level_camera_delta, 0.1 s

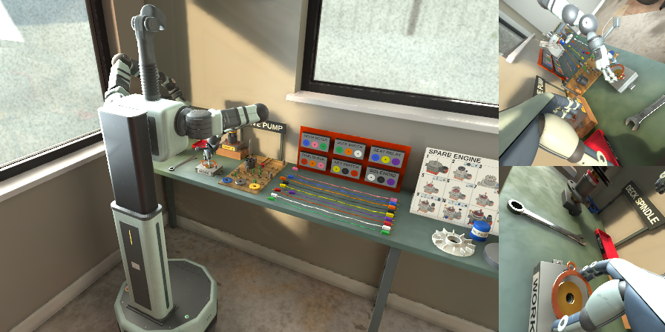R -205 803 1598, -1 100 -1, -31 1 95, 73, tips 13 -2 105, 20 83 105, 5 84 105, -9 35 51. L -351 626 1808, 0 100 0, -92 0 39, 81, tips 13 10 103, 18 -89 104, 3 -89 105, -11 -90 102. Base. Camera 1638, 1 46 89, 100 -2 0

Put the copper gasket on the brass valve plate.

R500504500500500500485t500508501i500496500m500497500r500500500 L500500500 B500500500
